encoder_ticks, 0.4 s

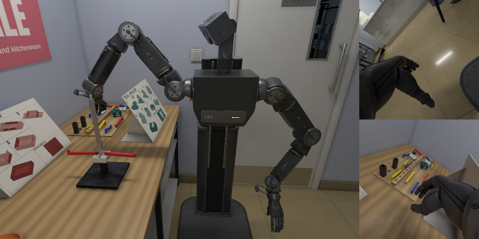R joints 9 147 -85 113 108 -50 151, 9 -645 971, 6 -22 -97, -100 -5 -5, 23, tips 13 21 104, 20 57 106, 5 57 105, -8 34 55, -18 33 50. L joints -14 47 -68 83 -58 -40 123, 171 269 468, 0 0 -100, -100 0 0, 81, tips 13 10 103, 18 -89 104, 3 -90 105, -11 -90 102, -24 -88 86. Torso joints 667. Base. Camera 1010 -102 1386, -91 -9 -39, -9 100 -2
2155,3715,1079,3333,3282,1482,3772,23,13,21,104,20,57,106,5,57,105,-8,34,55,-18,33,50,1889,2578,1280,2987,1385,1597,3448,81,13,10,103,18,-89,104,3,-90,105,-11,-90,102,-24,-88,86,667,0,0,2048

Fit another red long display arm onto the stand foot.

2154,3716,1080,3334,3282,1481,3773,24,13,21,104,19,57,106,5,57,105,-8,34,56,-18,33,51,1889,2577,1280,2986,1385,1598,3448,81,13,10,103,18,-89,104,3,-89,105,-11,-90,102,-24,-88,86,667,-114,-1,2047
